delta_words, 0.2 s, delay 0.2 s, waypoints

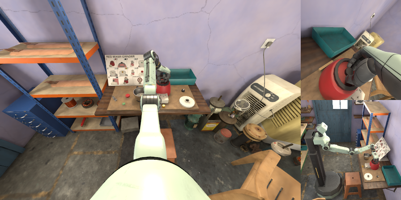R 109 513 738, 1 100 1, 95 -1 32, 26, tips 17 33 149, 31 78 150, 8 78 150, -13 50 69. Base. Head 0 46. Camera 665, 0 72 70, 100 0 0

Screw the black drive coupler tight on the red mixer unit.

R down 1 away 1 cw 1 open 8t502495500i500505500m500505500r500499502 B500500500 E499500
